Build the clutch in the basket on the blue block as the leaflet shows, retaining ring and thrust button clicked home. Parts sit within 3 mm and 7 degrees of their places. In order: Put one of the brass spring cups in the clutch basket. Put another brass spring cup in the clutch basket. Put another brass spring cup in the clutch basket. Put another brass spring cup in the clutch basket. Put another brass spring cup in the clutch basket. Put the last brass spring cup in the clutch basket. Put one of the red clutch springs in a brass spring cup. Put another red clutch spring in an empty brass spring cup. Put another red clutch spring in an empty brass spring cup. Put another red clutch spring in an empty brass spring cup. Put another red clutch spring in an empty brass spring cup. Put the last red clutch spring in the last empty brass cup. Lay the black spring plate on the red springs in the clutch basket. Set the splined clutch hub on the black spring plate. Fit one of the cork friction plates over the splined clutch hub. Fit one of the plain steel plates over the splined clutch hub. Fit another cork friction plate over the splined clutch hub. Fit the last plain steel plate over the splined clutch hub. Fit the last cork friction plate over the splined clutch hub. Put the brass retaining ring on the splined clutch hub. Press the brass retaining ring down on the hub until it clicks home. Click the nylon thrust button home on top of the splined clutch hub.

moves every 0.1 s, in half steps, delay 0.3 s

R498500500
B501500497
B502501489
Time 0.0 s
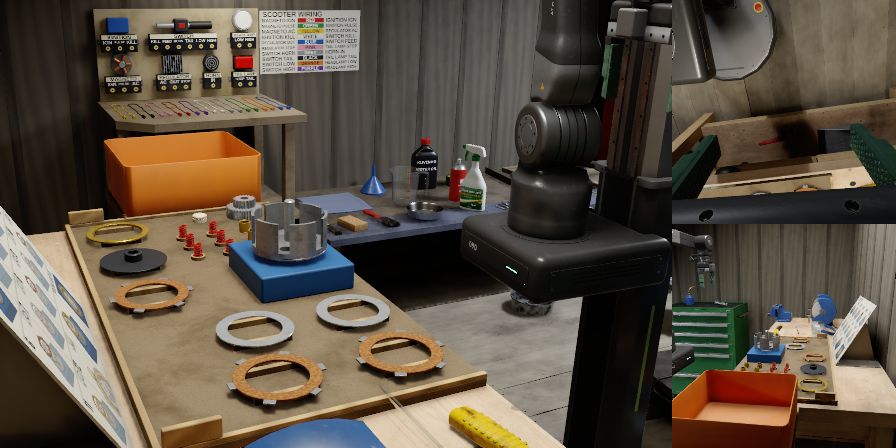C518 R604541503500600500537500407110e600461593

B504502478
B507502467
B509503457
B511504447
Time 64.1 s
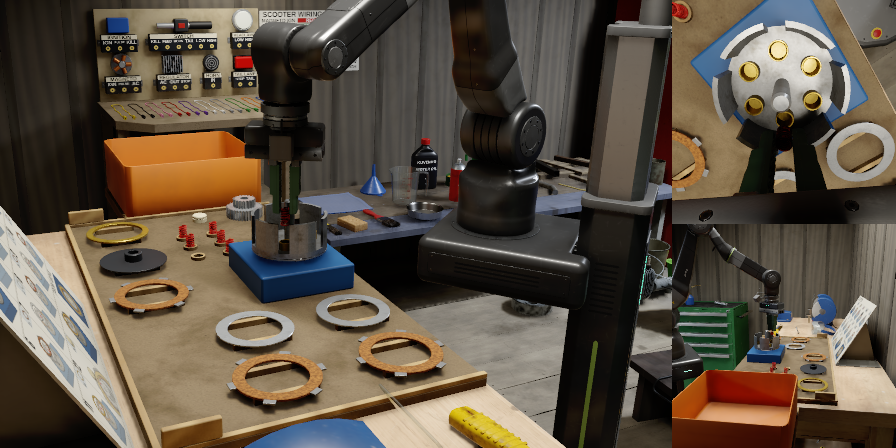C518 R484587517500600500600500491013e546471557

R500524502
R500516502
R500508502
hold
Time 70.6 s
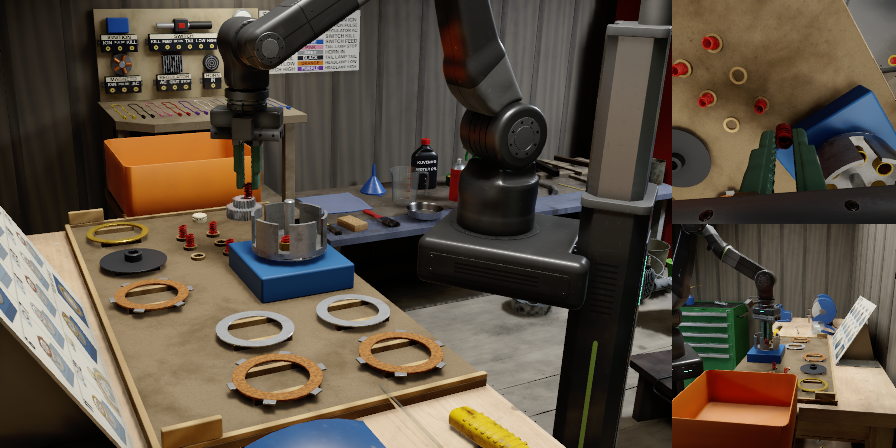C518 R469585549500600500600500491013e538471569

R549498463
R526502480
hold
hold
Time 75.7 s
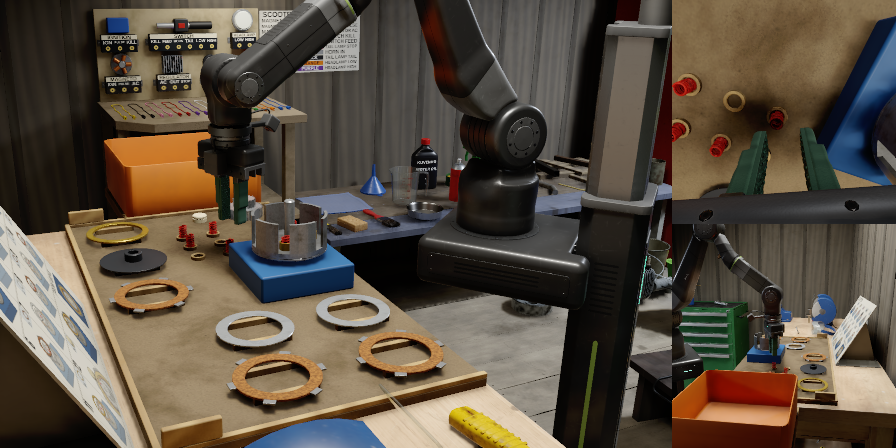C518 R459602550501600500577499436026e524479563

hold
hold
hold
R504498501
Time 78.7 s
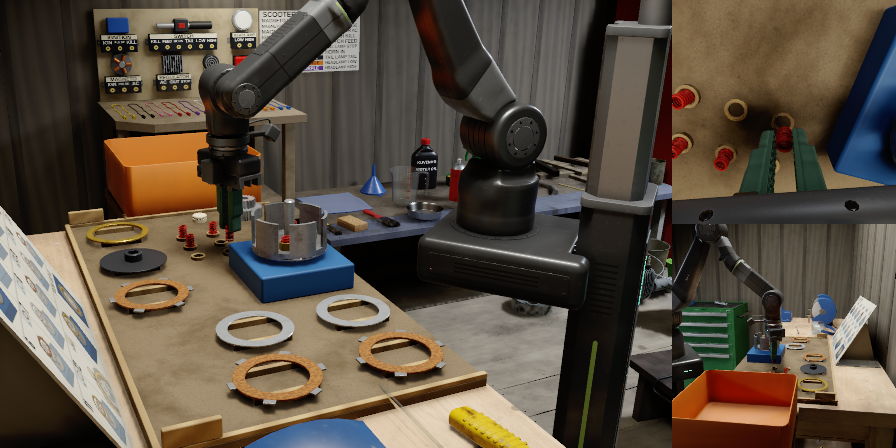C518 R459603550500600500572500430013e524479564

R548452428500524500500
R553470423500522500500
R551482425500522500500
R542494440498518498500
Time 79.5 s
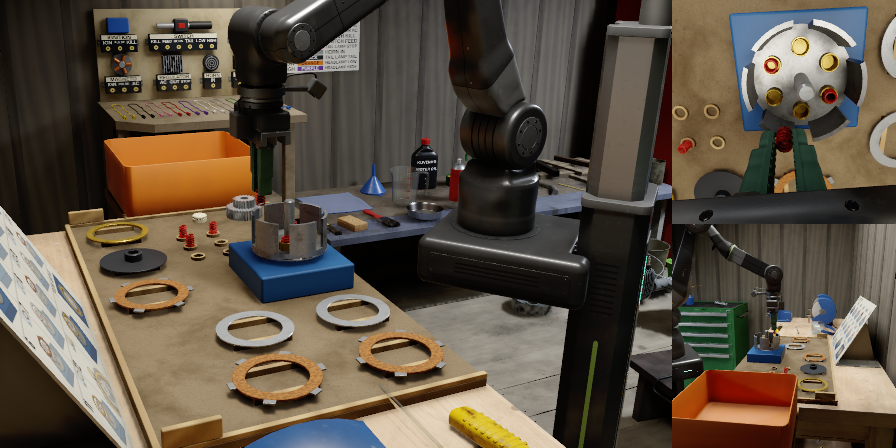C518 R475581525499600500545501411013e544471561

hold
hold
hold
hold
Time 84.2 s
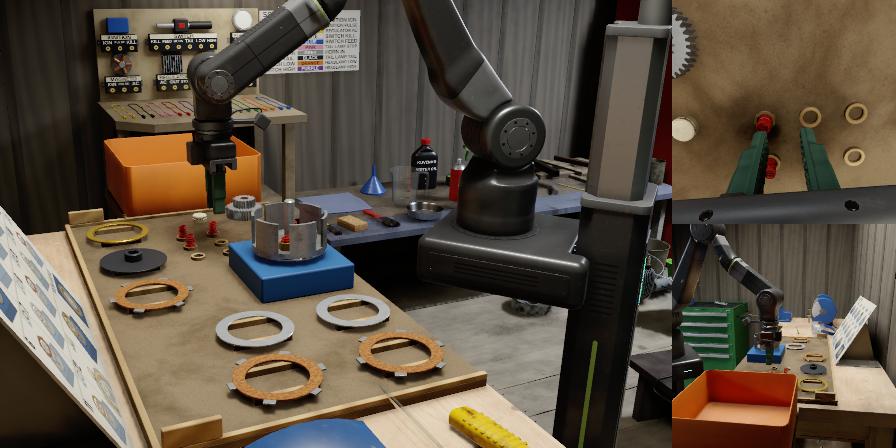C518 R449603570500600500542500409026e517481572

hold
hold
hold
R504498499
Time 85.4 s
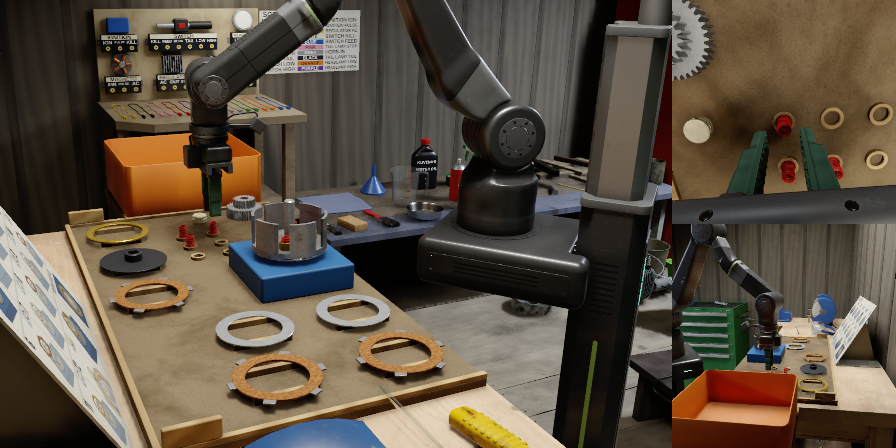C518 R448605573500600500542500409026e515483573

R502520500
R502514500
R502510502
hold
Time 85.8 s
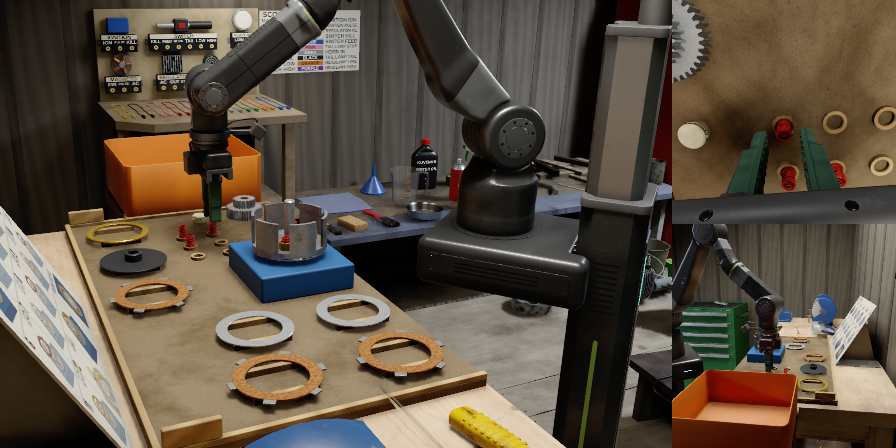C518 R448608573500600500542500409026e513484573

hold
R502498500500500500485
hold
hold
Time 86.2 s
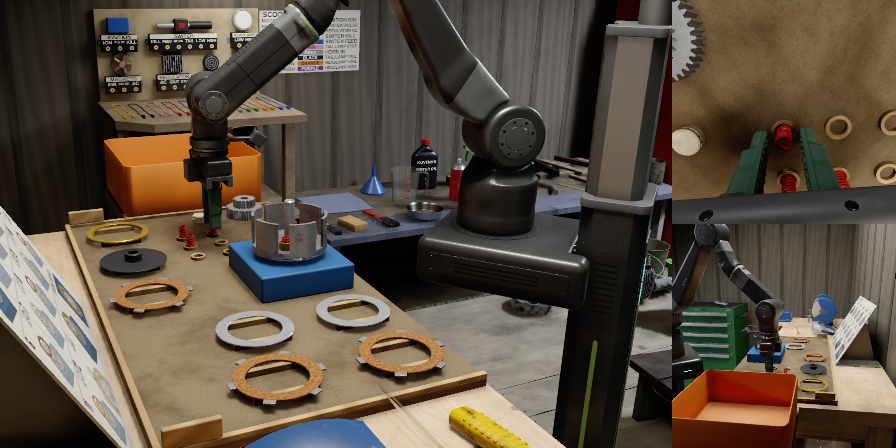C518 R448611573500600500542500409026e512485573

hold
hold
hold
R504478501
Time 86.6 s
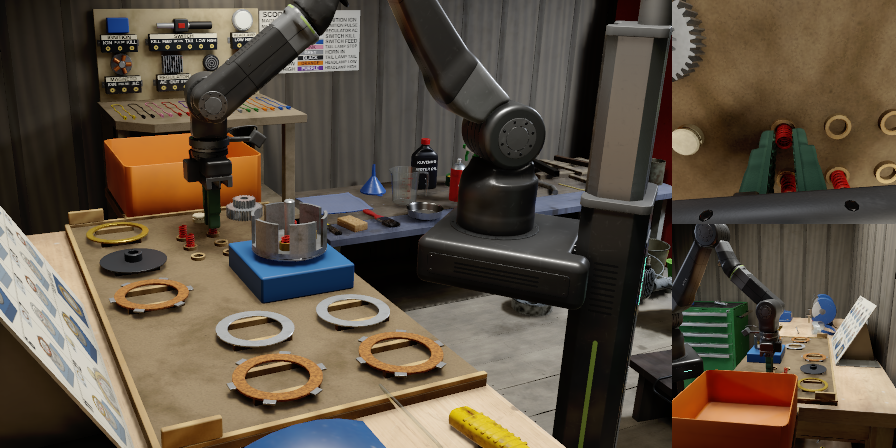C518 R447611573500600500542500409013e512485573

R506454499
R516434488
R529426475
R546428459
R560438446
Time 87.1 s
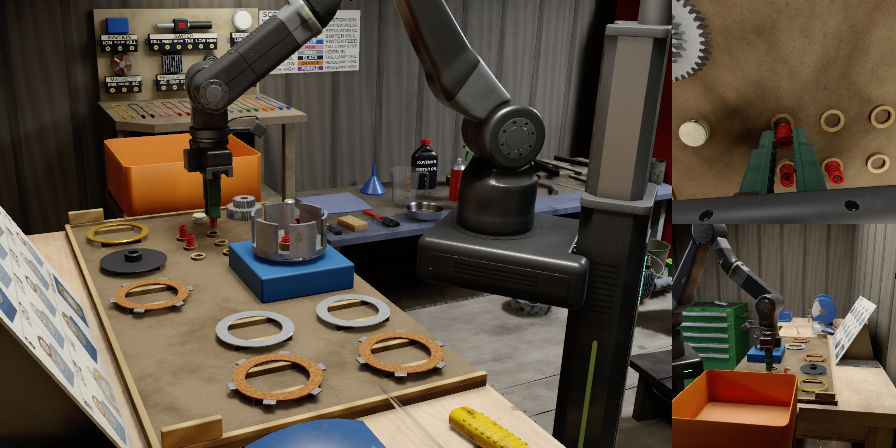C518 R448605573500600500542500409013e514483573

R566450438
R570458436
R571466433
R573472433
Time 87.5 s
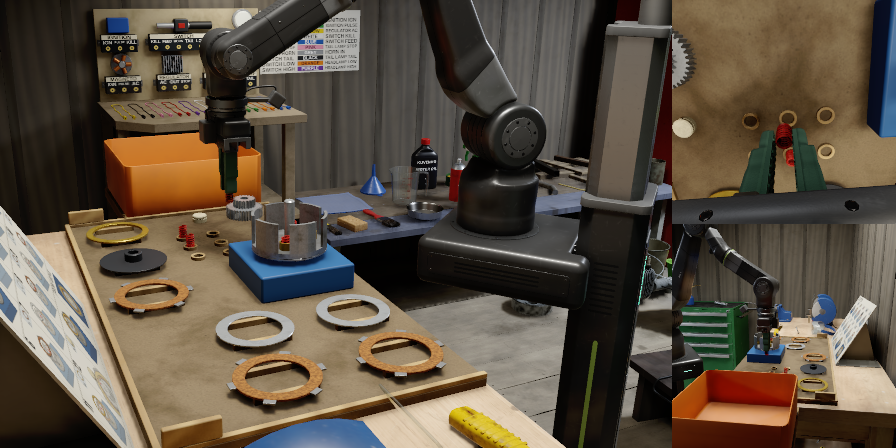C518 R458591563500600501542501409013e528475572

R575478430
R575482430
R575486432
R572490435
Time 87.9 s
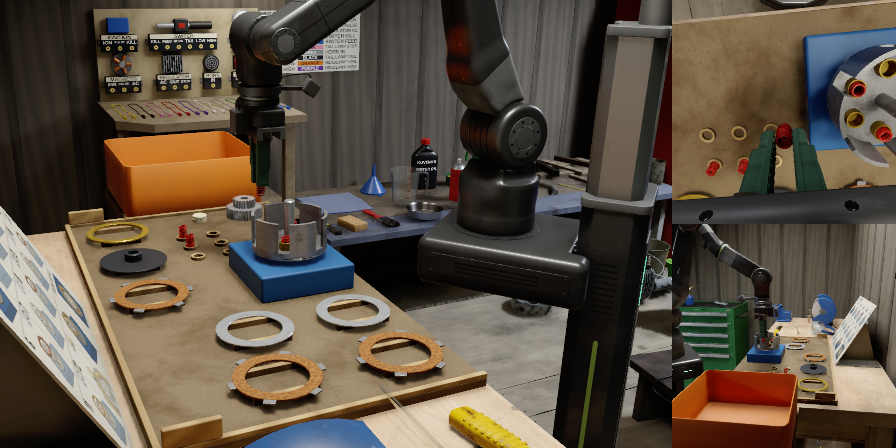C518 R473584548500600501542501409013e542469570

R558496446
R542500460
R522502481
hold
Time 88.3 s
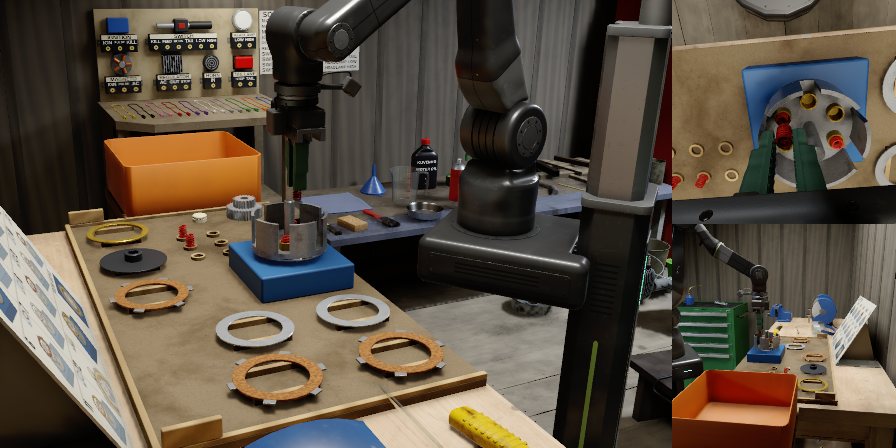C518 R489582533500600501542501409013e553466568

hold
R500498502
R500498500498500500500
hold
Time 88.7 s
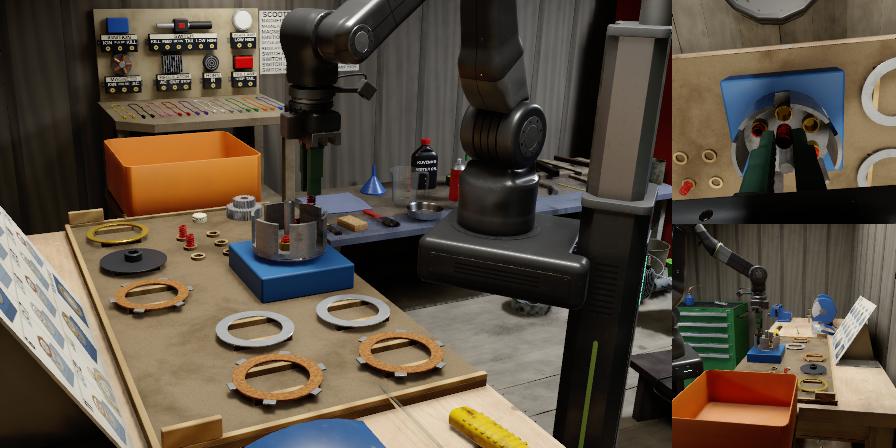C518 R493582530500600501542501409013e555466567

R500510502
R502528502
R502542502
R500546502
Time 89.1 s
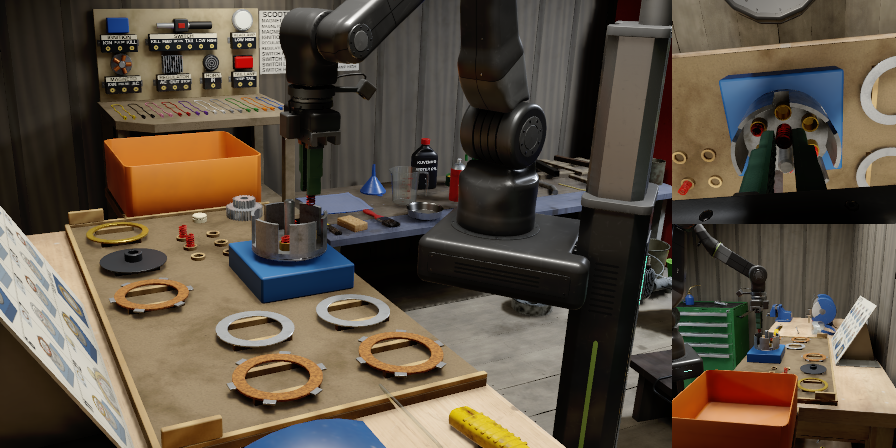C518 R493582529500600500542500409013e555466567

R500542502
R501534504
R503526503
R500520502
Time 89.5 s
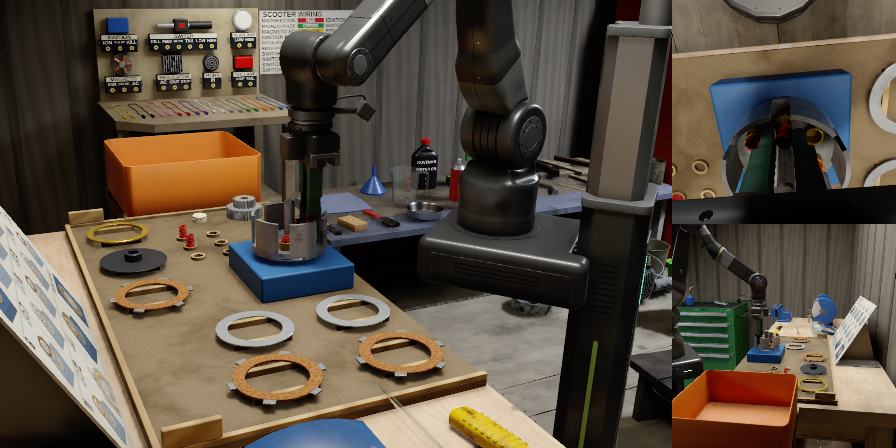C518 R493591529500600500542500409013e551467563

R500514502
hold
hold
hold
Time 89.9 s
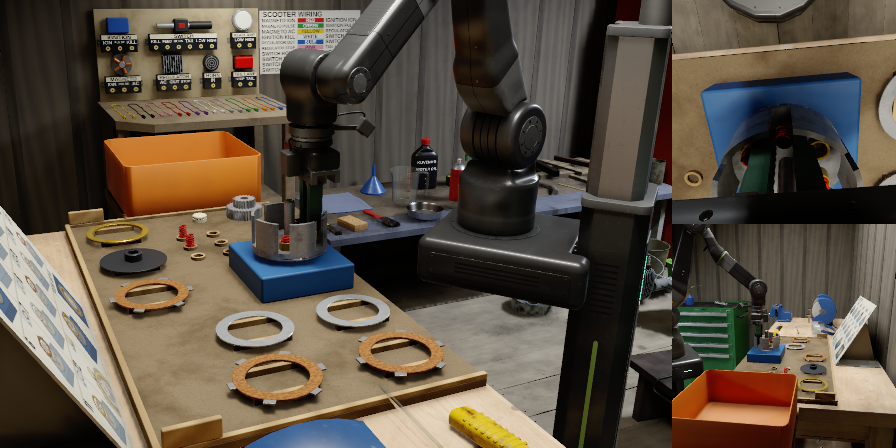C518 R493597530500600500542500409013e548469560

hold
hold
hold
hold
R500500502500500500505
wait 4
R500498500
hold
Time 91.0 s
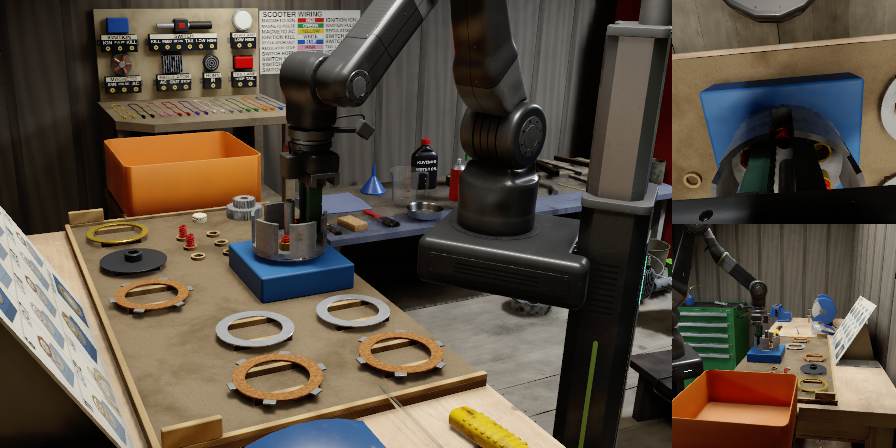C518 R493597530500600500542500409013e547470560

hold
hold
R500474502
R500446502
R501424504500502500500
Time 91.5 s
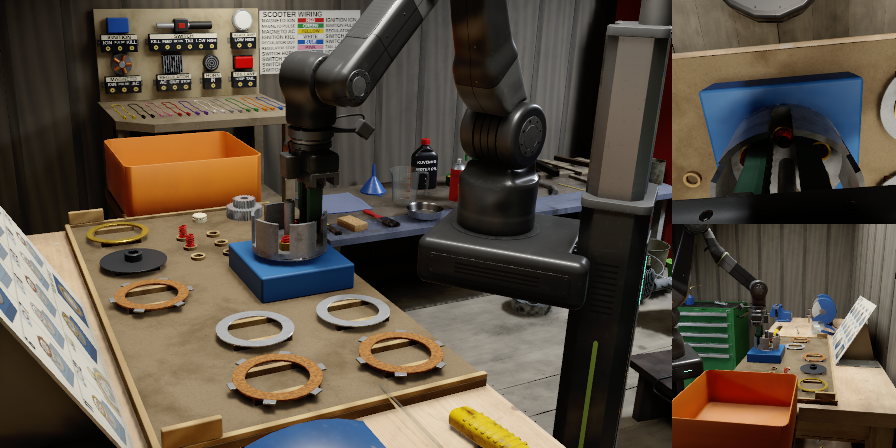C518 R493597529500600500542500409018e547470559

R497420505500504500508
R482440512500512500500
R462472523500522500500
R439502532500530500500
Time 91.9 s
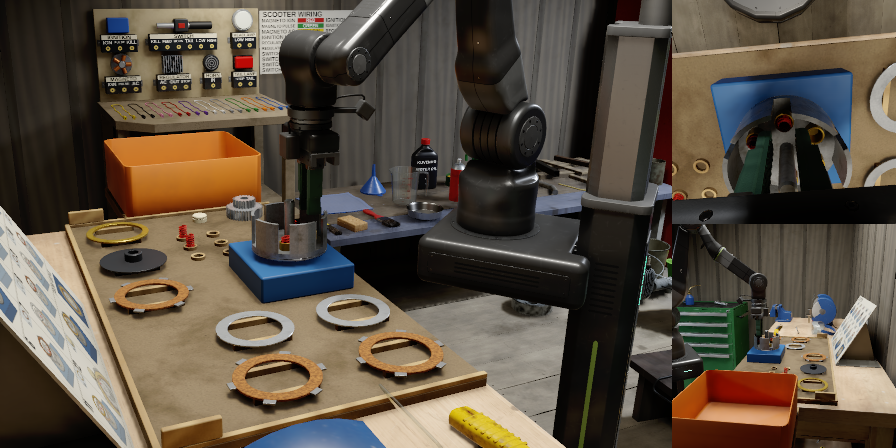C518 R493587530500600500542500409018e553467565

R425522539500536500500
R420536544500538500500
R420542544500538500500
R421544542500540500500
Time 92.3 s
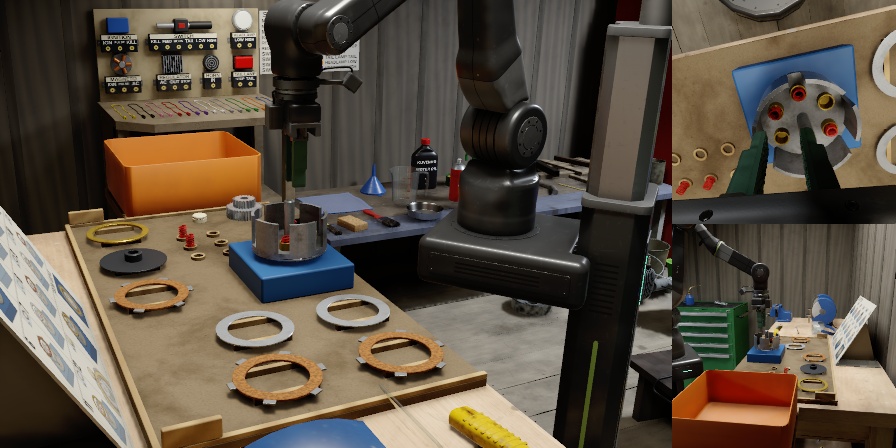C518 R485580534500600500528500404026e552466567

R423544541500540500500
R425546541500538502500
R425548541500538502500
R425546541500540502500
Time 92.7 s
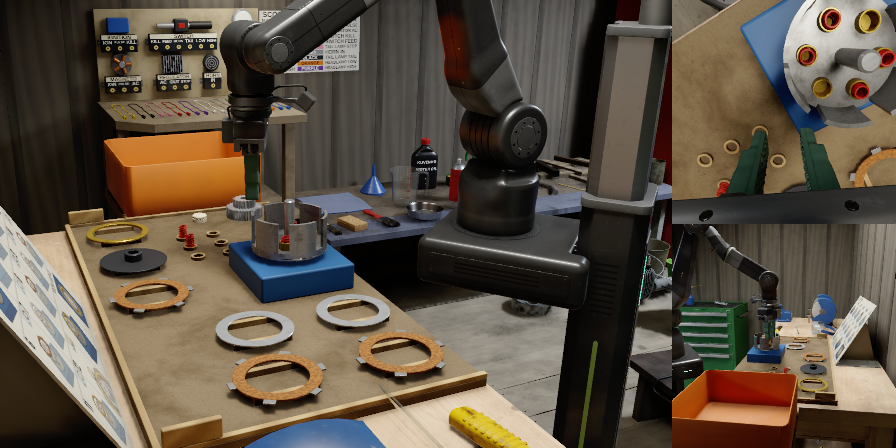C518 R467589542501600500499500400026e536472565

R427544541500538502500
R440536534500530502500
R458526524500522500500
R478512513500512500500
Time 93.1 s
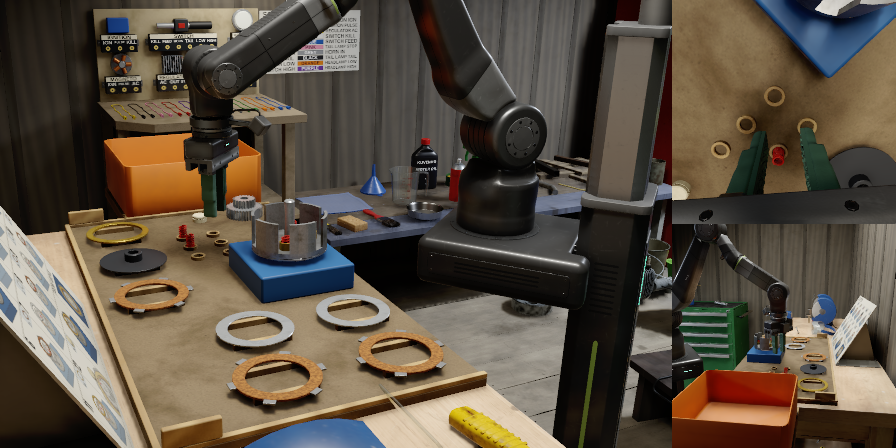C518 R450599551500600500470500405026e521481564

R495502505500504502500
hold
hold
hold
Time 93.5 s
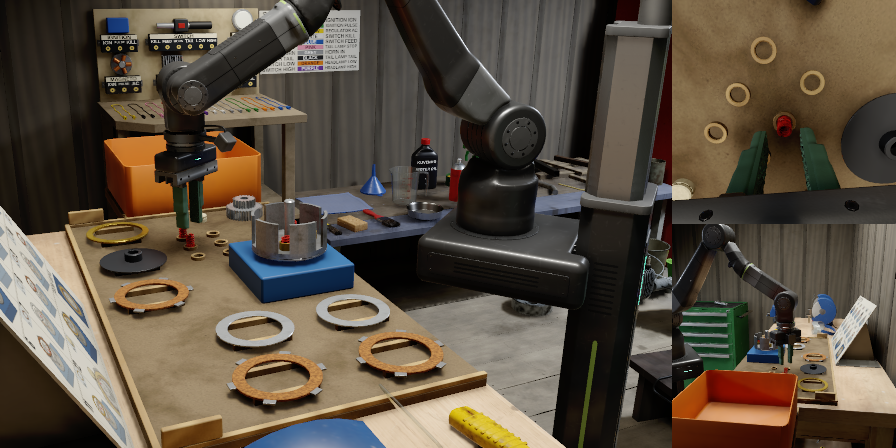C518 R440605556501600500454500411026e511488565

hold
hold
R504498499
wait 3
R502508502
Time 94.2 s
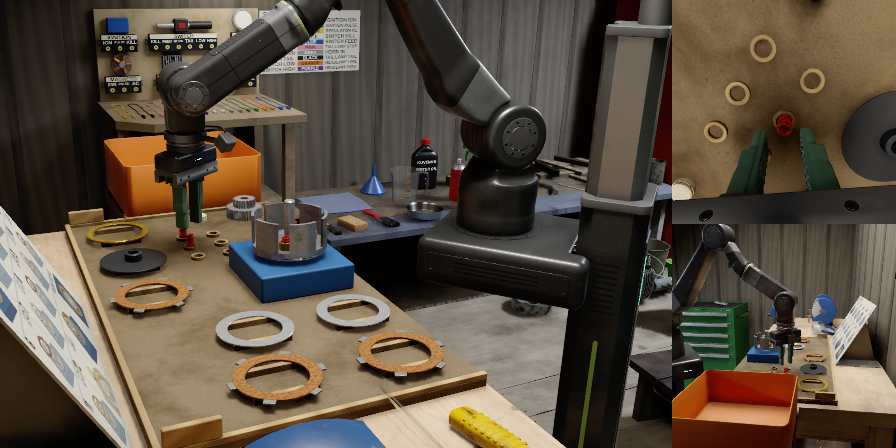C518 R440605556500600500454500411026e512487565

R500518500
R500522500
R502518500
R504514501
R502510502
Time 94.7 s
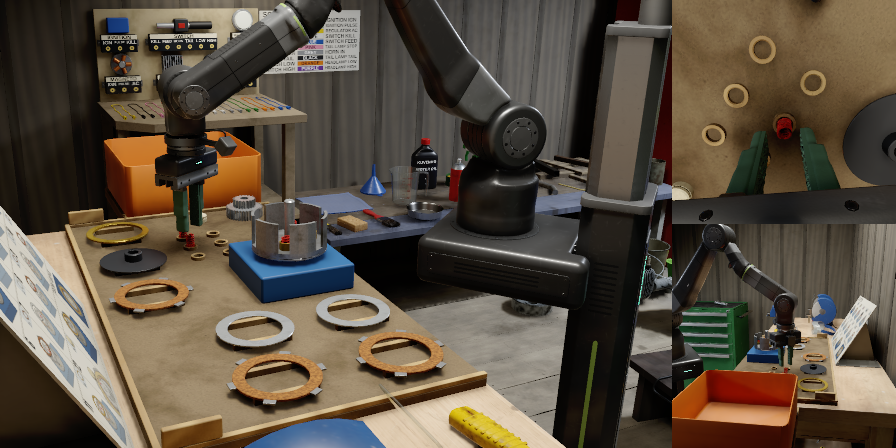C518 R440607556500600500454500411026e511488565

hold
R502500502
R502498502500500500485
hold
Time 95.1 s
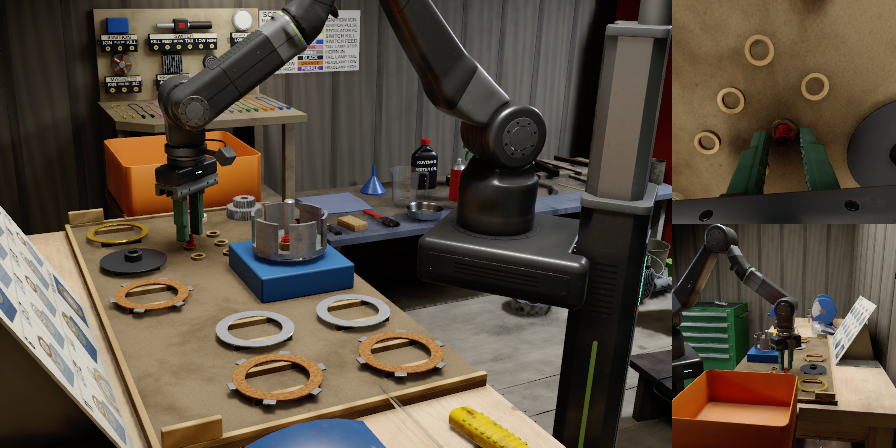C518 R440611556500600500454500411026e509490564

R502498500
hold
hold
hold
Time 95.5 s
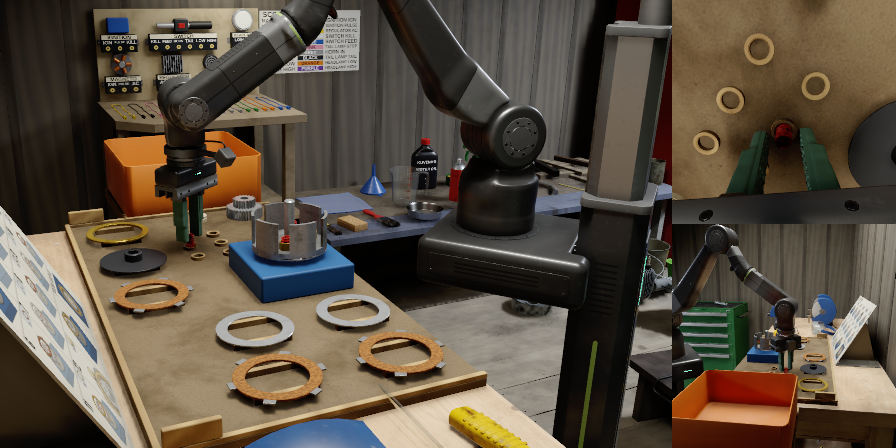C518 R440611556500600500454500411016e509490564

R502476502
R508452498
R526434486500502500500
R545430472500506500500
R563430460500506500500
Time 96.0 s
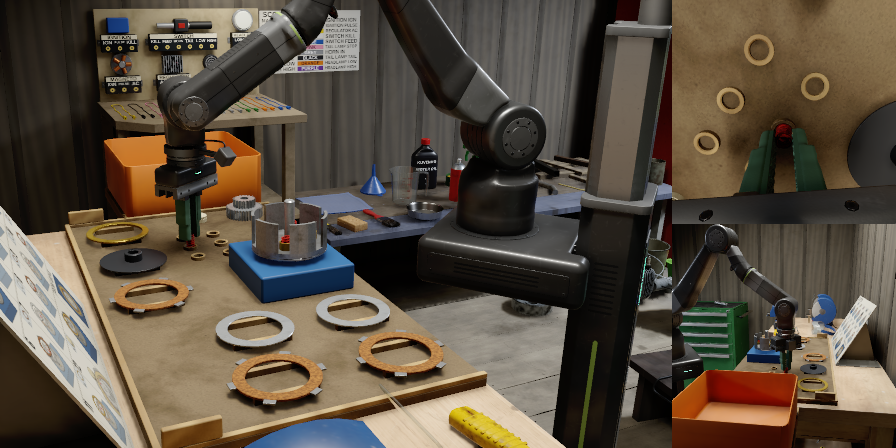C518 R440610556500600500454500411013e510489564

R574434453500506500500
R579438448500506500500
R582444445
R586450444500504500500
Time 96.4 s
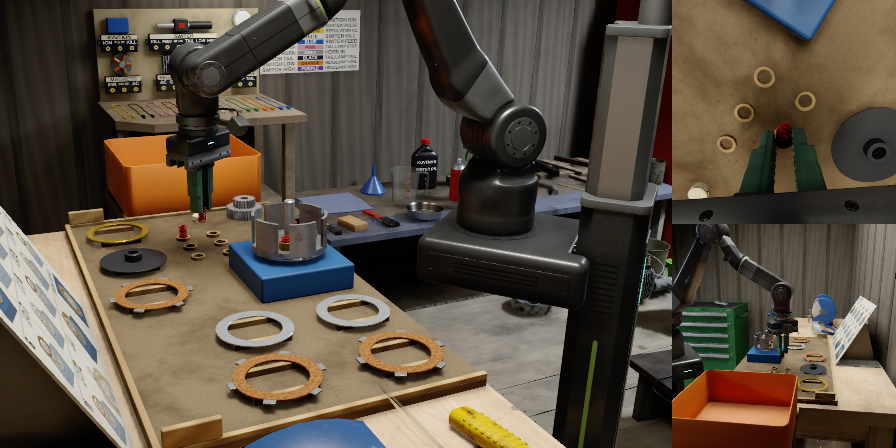C518 R448595551500600500451500413013e521480565

R586456444500506500500
R588462442498506498500
R588470442498506498500
R586484444500506498500
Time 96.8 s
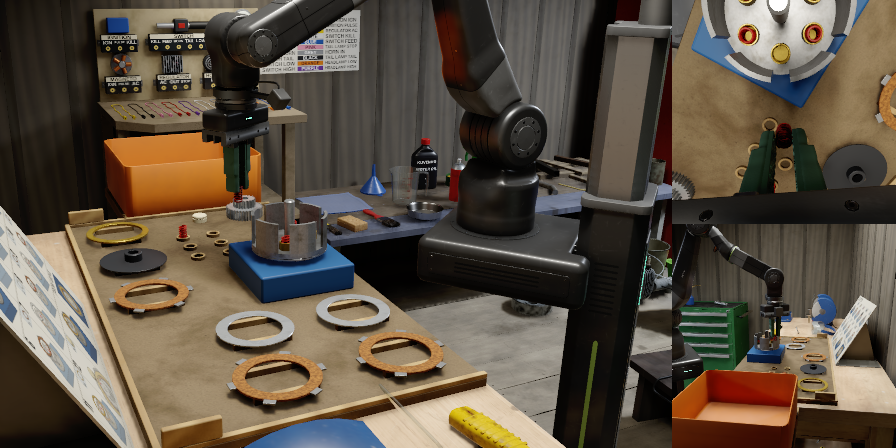C518 R466583539499600501448500414013e538472564

R579500450
R554518466500504500500
R529530481
R511524494
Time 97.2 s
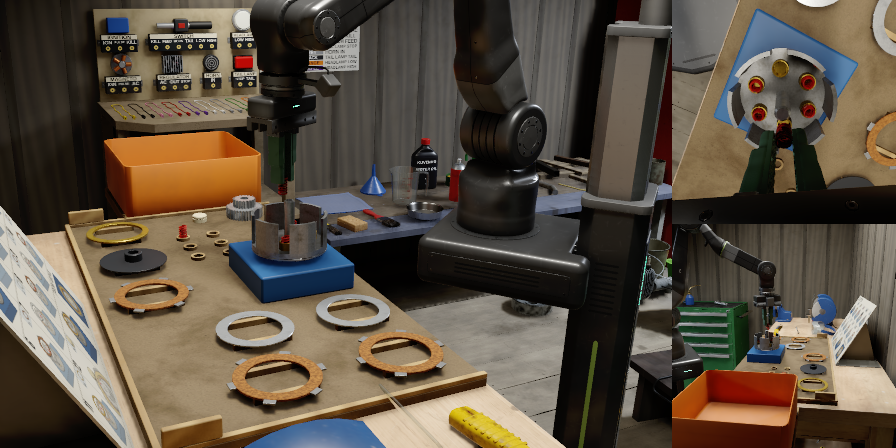C518 R484577526500600500444500417013e551467565

hold
hold
hold
hold
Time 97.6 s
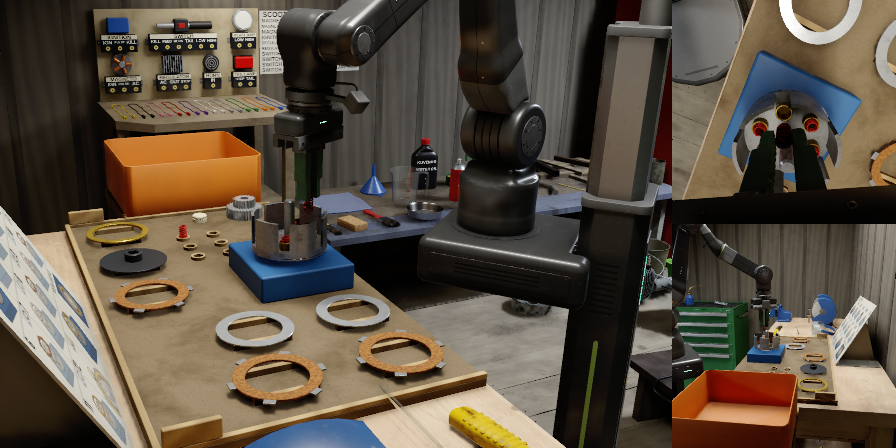C518 R492582521499600501443500418013e553467562

hold
hold
R498500502
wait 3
R500518502498500498500
